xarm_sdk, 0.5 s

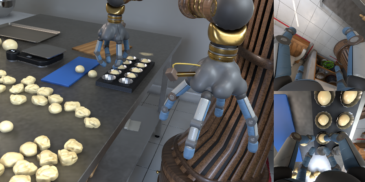R 622 -17 74, 0 0 -100, -21 98 0, 49, tips 0 -34 178, 34 0 178, 0 35 178, -34 0 179. L 532 678 165, 0 0 -100, 71 -71 0, 195, tips 0 110 179, 110 0 179, 0 -110 179, -110 0 179. Base. Camera 887 1231 543, -27 -86 -42, -96 26 9
right.set_servo_cartesian([622.3, -16.7, 73.7, -179.8, 0.2, -167.7])
right.set_gripper_position(213)
right.move_thumb(0.0, -34.1, 178.4)
right.move_index(34.3, 0.0, 178.4)
right.move_middle(-0.1, 34.6, 178.4)
right.move_ring(-34.5, -0.2, 178.5)
left.set_servo_cartesian([532.2, 677.7, 165.2, -179.8, 0.1, 45.0])
left.set_gripper_position(850)
left.move_thumb(0.0, 109.7, 178.9)
left.move_index(109.8, 0.0, 178.8)
left.move_middle(0.0, -109.8, 178.8)
left.move_ring(-109.8, 0.0, 178.8)
base.move(0.0, 0.0, 0.0)

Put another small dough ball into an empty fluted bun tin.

right.set_servo_cartesian([699.6, -36.2, 57.0, -179.9, 0.1, -167.8])
right.set_gripper_position(215)
right.move_thumb(0.0, -34.2, 178.4)
right.move_index(34.5, 0.0, 178.4)
right.move_middle(-0.1, 34.9, 178.4)
right.move_ring(-34.8, -0.3, 178.6)
left.set_servo_cartesian([533.0, 677.8, 164.7, -179.8, 0.1, 45.0])
base.move(0.1, 0.0, 0.0)
